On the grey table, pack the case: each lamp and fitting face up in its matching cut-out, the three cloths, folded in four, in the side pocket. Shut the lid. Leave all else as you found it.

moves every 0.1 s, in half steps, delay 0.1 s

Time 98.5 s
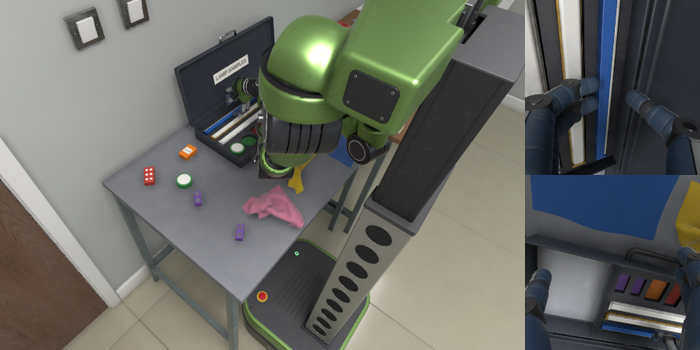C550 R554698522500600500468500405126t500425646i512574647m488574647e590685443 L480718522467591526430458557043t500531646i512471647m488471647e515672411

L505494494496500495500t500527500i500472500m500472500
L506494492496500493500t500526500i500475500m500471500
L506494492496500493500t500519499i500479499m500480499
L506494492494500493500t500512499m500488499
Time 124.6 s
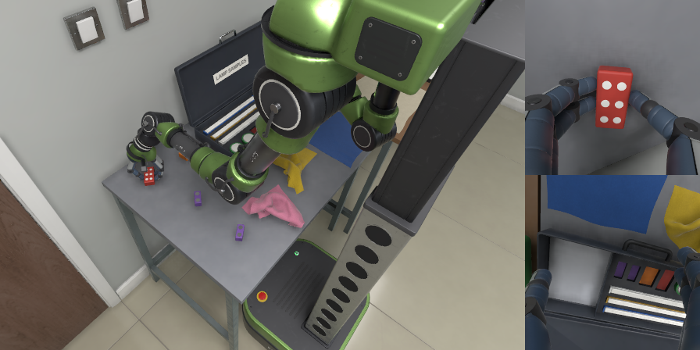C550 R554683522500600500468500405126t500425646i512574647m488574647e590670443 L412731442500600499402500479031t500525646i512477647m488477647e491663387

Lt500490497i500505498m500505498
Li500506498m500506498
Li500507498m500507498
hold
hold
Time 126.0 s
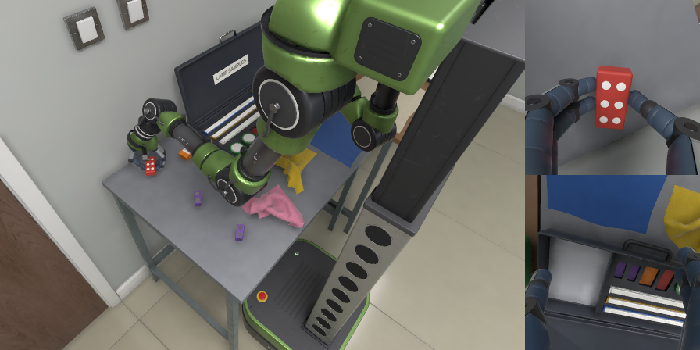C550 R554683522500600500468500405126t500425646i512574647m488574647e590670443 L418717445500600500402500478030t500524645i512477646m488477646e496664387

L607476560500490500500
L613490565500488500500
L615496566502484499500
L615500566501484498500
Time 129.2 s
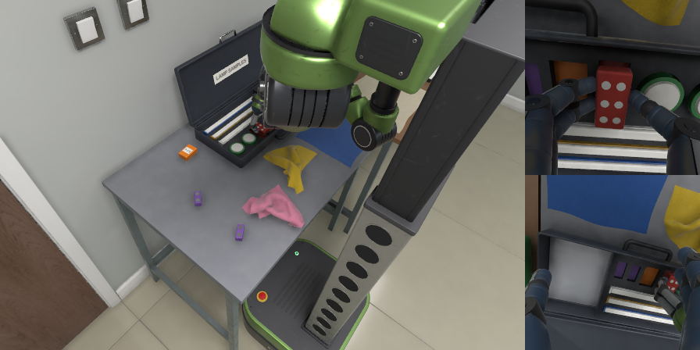C550 R554683522500600500468500405126t500425646i512574647m488574647e590670443 L507722499499600500437499422030t500524645i512477646m488477646e518642430

L501514496
L501510496
L501506498
hold
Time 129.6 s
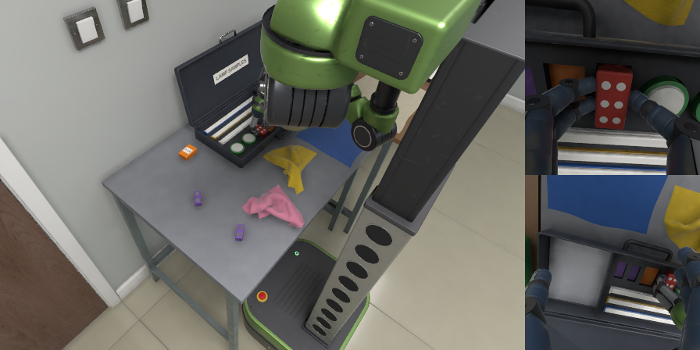C550 R554683522500600500468500405126t500425646i512574647m488574647e590670443 L508725499499600500437499422030t500524645i512477646m488477646e518641431

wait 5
L499498496
hold
hold
L499498496
hold
hold
hold
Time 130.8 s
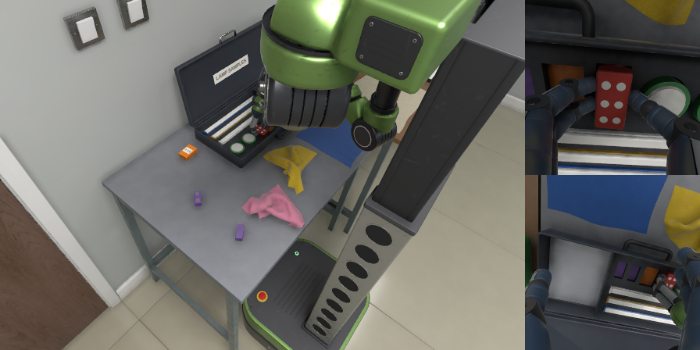C550 R554683522500600500468500405126t500425646i512574647m488574647e590670443 L507725499499600500437499422030t500524645i512477646m488477647e518641431

Lt500496499i500504499m500504499
Lt500501500i500501500m500501500
Lt500502500i500498500m500498500
Lt500503500i500497500m500497500
Lt500502500
hold
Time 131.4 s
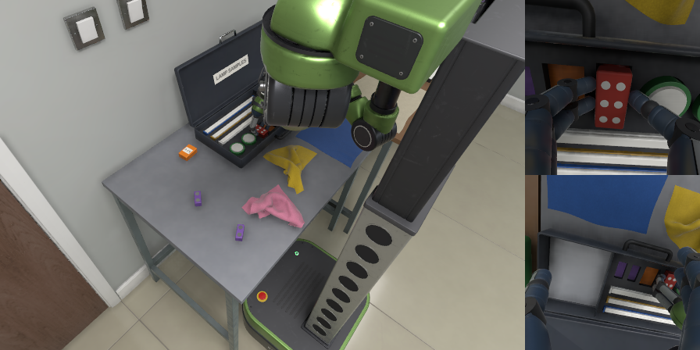C550 R554683522500600500468500405126t500425646i512574647m488574647e590670443 L507725499499600500437499422033t500525645i512474647m488474647e518641431

Lt500502500
Lt500503500
hold
hold
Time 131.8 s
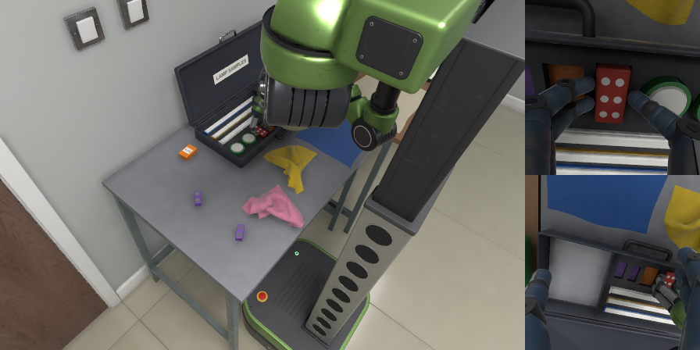C550 R554683522500600500468500405126t500425646i512574647m488574647e590670443 L507725499499600500437499422034t500525644i512474647m488474647e518641431

Rt500508500i500492500m500492500 L501494496t500504501
Rt500512500i500488500m500488500 L501486496
Rt500511500i500489500m500489500 L498476494501502498500t500504501
Rt500511499i500490499m500490499 L496470493501506498500t500504501
R501500496500498500500t500511500i500489500m500489500 L492468488499514498500
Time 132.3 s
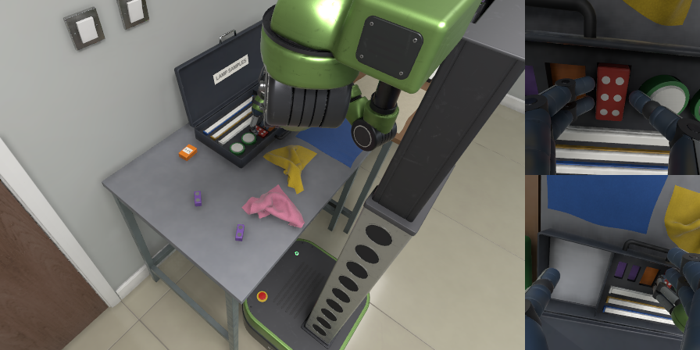C550 R554683522500600500468500405107t500437646i512562647m488562647e590670443 L507722499500600500437500423036t500527645i512474647m488474647e518643428

Rt500511500i500489500m500489500 L491468484500524500500
Rt500512500i500488500m500488500 L488472481500532500500
Rt500511500i500489500m500489500 L486474479500536500500t500501500
Rt500511500i500489500m500489500 L479474471500534500500
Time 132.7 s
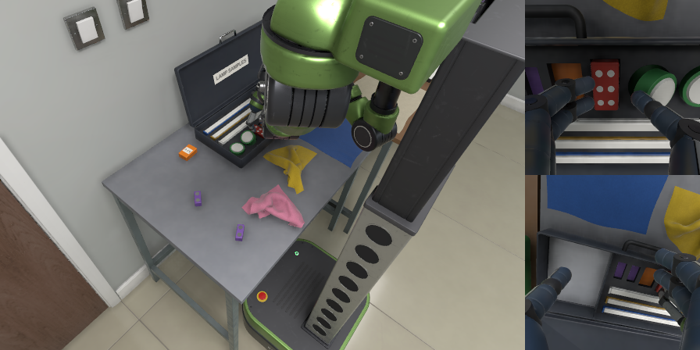C550 R554684522500600499469500405080t500451646i512548647m488548647e590670443 L506717496501600500426501432038t500529645i512474647m488474647e518649422

R499500498502498499500t500511500i500489500m500489500 L474476460501532502500
Rt500506500i500495500m500495500 L461480438501524502500t500500501
Rt500502500i500498500m500498500 L449484417500516500500t500501501
R499498496500498500500t500506499i500496499m500496499 L437486400500508500500
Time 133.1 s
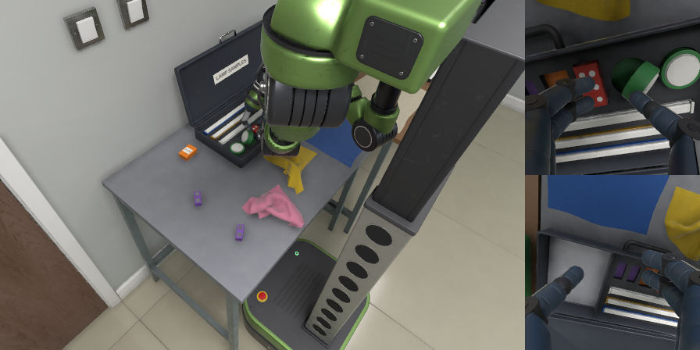C550 R554684522500600500470500405059t500462646i512538647m488538647e591670443 L501712490500600500415500447033t500524644i512474647m488474647e517657410

Rt500514497i500489498m500489498 L430492389500506500500t500505501
R499500496t500504500i500497500m500497500 L428488388
R501500498501498502500t500497501i500501501m500501501 L429484387t500501500
R501500496i500504501m500504501 L432484389498502501500
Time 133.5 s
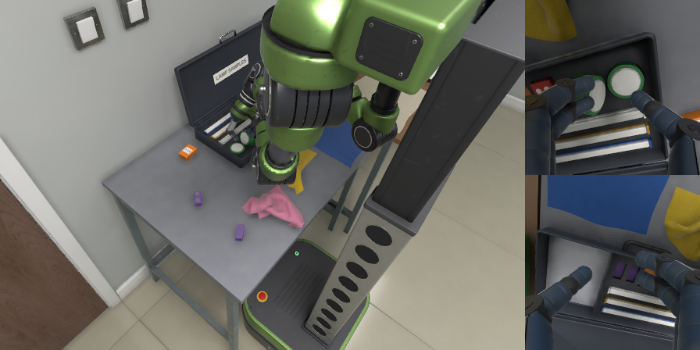C550 R553684522500600500471500404045t500470645i512532646m488532646e591670442 L488710471501600501414501450038t500528646i512474647m488474647e514665392

R496502495500496500500 L432484389t500499500
R483508490500490500500 L432486389498504501500
R467514487500484500500 L430486389
R448522480502476499500 L430486389
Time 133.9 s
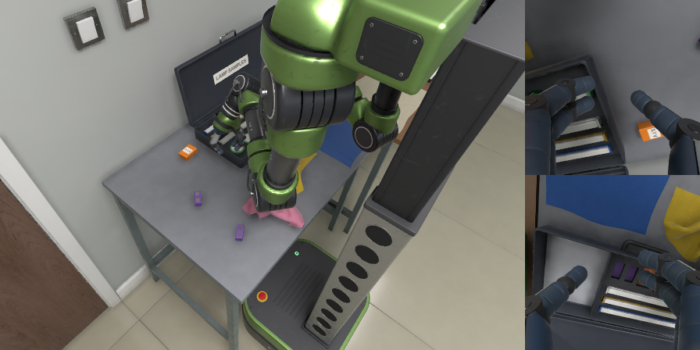C550 R552685521500600500474500403053t500464646i512535647m488535647e591670442 L476708452501600500413501451037t500528646i512474647m488474647e514669377

R434530473502468499500 L429484387501502502500
R425534470500464500500 L429484387501504502500
R420536467501462502500 L432484389
R417534466501462502500 L432484389
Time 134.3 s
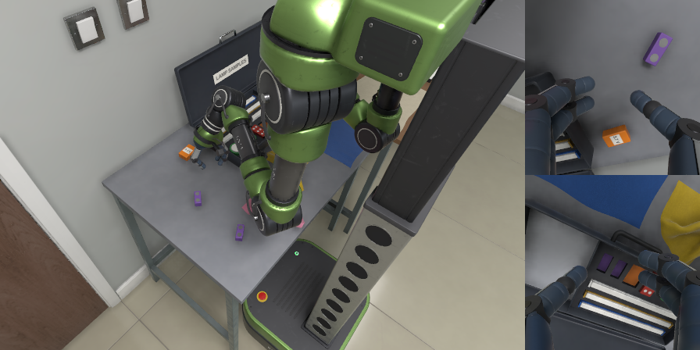C550 R540690517501600500493500400053t500464646i512535647m488535647e593670442 L464705433501600501412501453037t500528646i512474647m488474647e517670365

R412532463501462502500 L433484391498502501500
R407528459499464502500 L430486389498504501500
R399524453499464502500 L431486391
R393520448499464502500 L434486388499498502500
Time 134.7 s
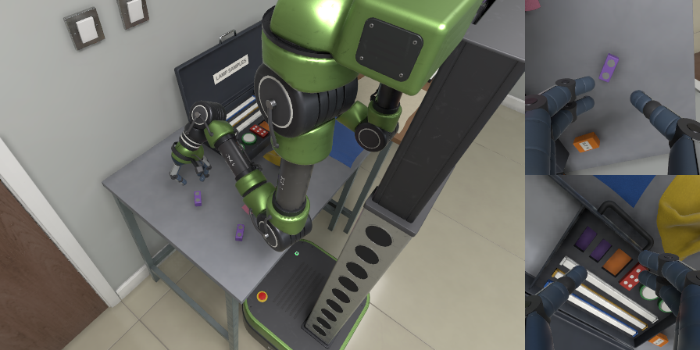C550 R525696511500600500515500401053t500464646i512535647m488535647e591670445 L452703414501600501411502454037t500528646i512474647m488474647e521670358

R390518445501466502500 L438486387499492502500
R389518443500466500500 L443488383499484502500
R388518443500466500500 L449490382499478502500
R388516443499466502500 L454492378498472501500
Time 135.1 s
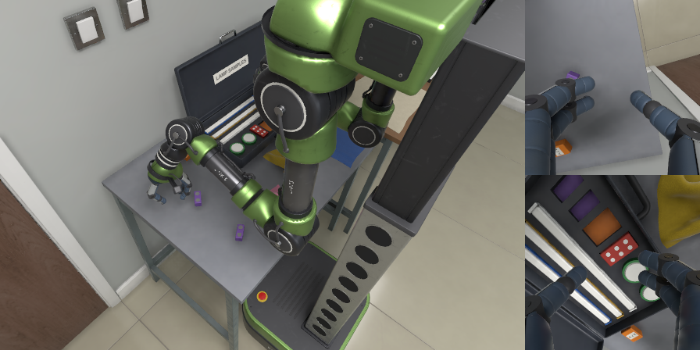C550 R508699503501600501533500406053t500464646i512535647m488535647e587670449 L442701397501600501413501451037t500528646i512474647m488474647e524670358

R388516443499466502500 L458492377498468501500
R389516443499464502500 L457492375498464501500
R389516443498464501500 L457492375499464502500
R388516445499464502500 L457492375498464501500
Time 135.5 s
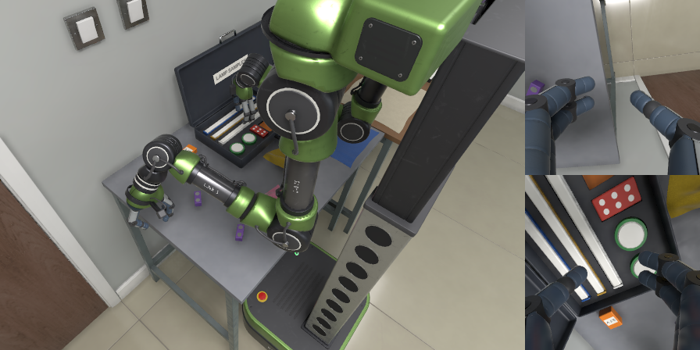C550 R485703492501600500554500416053t500464646i512535647m488535647e573669453 L433699373501600501425501434037t500528646i512474647m488474647e524670361

R388516445501466502500 L458492377498464501500
R388518445501466502500 L458492377498464501500
R389518443501466502500 L458490377498464501500
R391522447499468502500 L458490377498464501500
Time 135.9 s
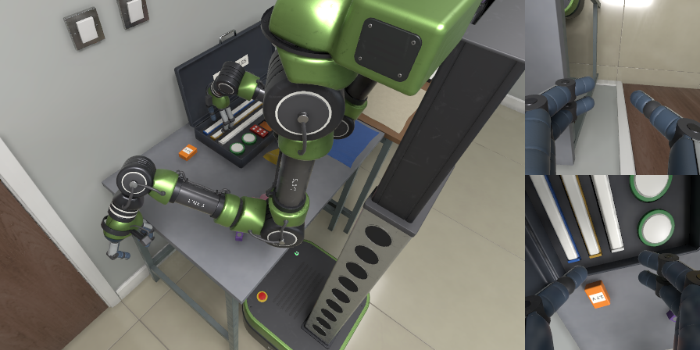C550 R465706483501600501571500429053t500464646i512535647m488535647e559666454 L425698352501600501440501420037t500528646i512474647m488474647e516670362

R394528452499472502500 L458492377498464501500
R405538461499478502500 L459492381498466501500
R420548469499484502500 L463492388498468501500
R446550480501490502500 L472492410498474501500
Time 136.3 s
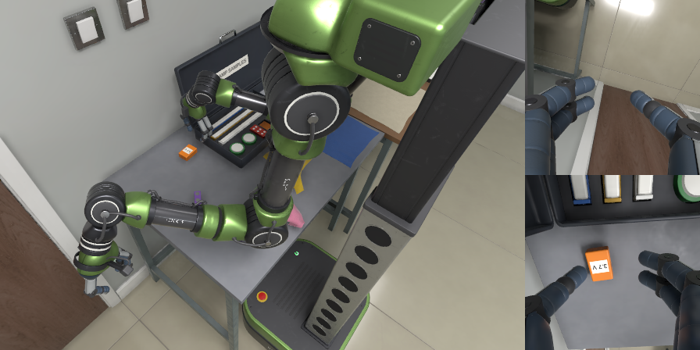C550 R447712474501600500581500442053t500464646i512535647m488535647e546661454 L418697331501600501458501409037t500528646i512474647m488474647e504669360

R470548490 L481492437498482501500
R489538497 L490494465498490501500
R498528501
hold
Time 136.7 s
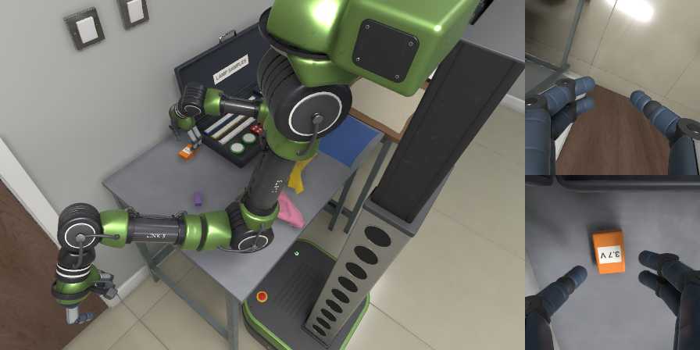C550 R441720472500600501583500444053t500464646i512535647m488535647e542659453 L414696320501600501468501405037t500528646i512474647m488474647e499668357

hold
R502500501
hold
hold
hold
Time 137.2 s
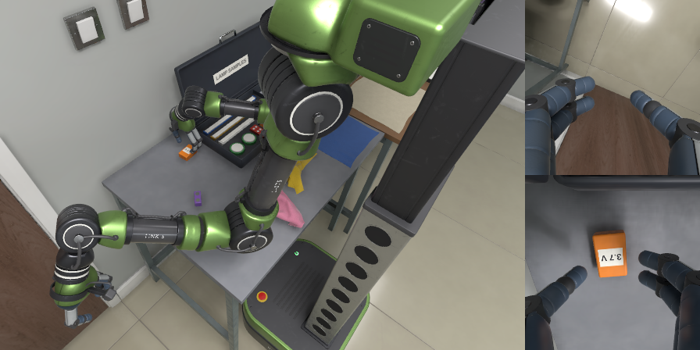C550 R441721472500600501583500444053t500464646i512535647m488535647e542659453 L414696320501600500468500405037t500528646i512474647m488474647e498668357

hold
R505498503 L506498505
hold
hold
hold
